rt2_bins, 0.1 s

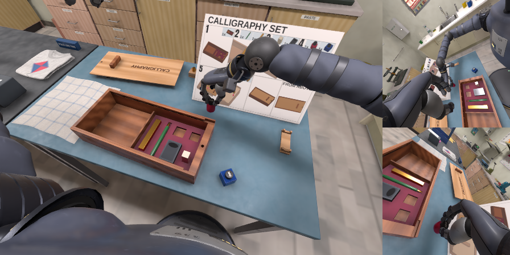R 513 64 103, 0 -2 -100, 36 93 -2, 13, tips 15 33 124, 23 60 125, 6 62 125, -10 41 57, -22 41 52. L 360 259 424, 0 1 -100, -32 95 1, 24, tips 16 -27 124, 24 -67 125, 7 -67 125, -10 -40 66, -21 -39 60. Base. Head 16 56. Camera 118 20 511, 54 16 -82, 28 -96 0

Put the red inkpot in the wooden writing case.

0 126 135 139 125 129 151 255 128 128 128 128 128 128 128 128 128 128 128 128 128 128 128 128 128 128 128 128 128 190 128 128 128 128 128 128 128 128 128 128 128 128 128 128 128 128 128 128 128 128
